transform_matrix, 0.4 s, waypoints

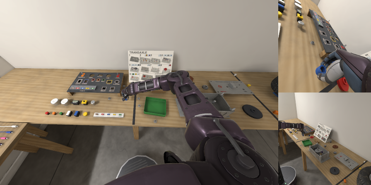R 579 -82 75, 0 0 -100, 94 34 0, 21, tips 13 21 104, 20 55 106, 5 56 105, -8 35 49, -18 34 44. Base. Head -20 50. Camera 125 -28 671, 60 -22 -77, -34 -94 0
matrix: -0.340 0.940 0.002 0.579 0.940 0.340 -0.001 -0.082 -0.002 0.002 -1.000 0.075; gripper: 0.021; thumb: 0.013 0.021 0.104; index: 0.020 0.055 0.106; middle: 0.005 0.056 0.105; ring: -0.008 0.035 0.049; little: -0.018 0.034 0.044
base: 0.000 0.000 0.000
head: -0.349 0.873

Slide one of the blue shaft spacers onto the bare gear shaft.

matrix: -0.060 0.998 0.003 0.540 0.998 0.060 0.001 -0.169 0.001 0.003 -1.000 0.102; gripper: 0.007; thumb: 0.014 0.030 0.102; index: 0.019 0.049 0.104; middle: 0.005 0.053 0.104; ring: -0.008 0.036 0.048; little: -0.018 0.035 0.043
